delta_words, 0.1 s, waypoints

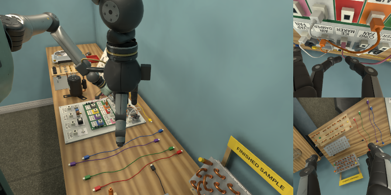R -41 285 370, 0 100 0, -2 0 100, 126, tips 0 -75 145, 23 74 147, 0 74 147, -23 74 147. L -157 705 1104, 60 78 20, -42 9 90, 7, tips 0 17 142, 23 -100 131, 0 -8 142, -23 -101 130. Base. Camera 807, 3 53 85, 100 -5 0

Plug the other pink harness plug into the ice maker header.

R left 1 tipaway 0 L left 12 up 28 away 3 tipnear 2 cw 8 tipleft 4 open 18t500506502i500498498m500487505r500499500 B500500500
